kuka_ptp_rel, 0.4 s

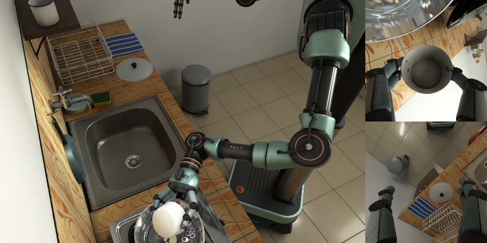R joints 57 0 58 0 -115 -90, 656 -236 1163, 0 0 -100, 0 100 0, 126, tips 0 -75 146, 12 74 147, -12 74 147. L joints -21 57 93 -26 -89 -7, 338 749 1114, 2 99 -13, -90 8 43, 76, tips 0 49 146, 12 -46 147, -12 -44 147. Torso joints 889. Camera 208 1015 1866, 22 -61 -76, -94 -34 0

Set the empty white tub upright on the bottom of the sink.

L: PTP_REL {A1 7.57, A2 -0.92, A3 2.26, A4 9.07, A5 -2.86, A6 -0.25}
L: GRIP(61.9)
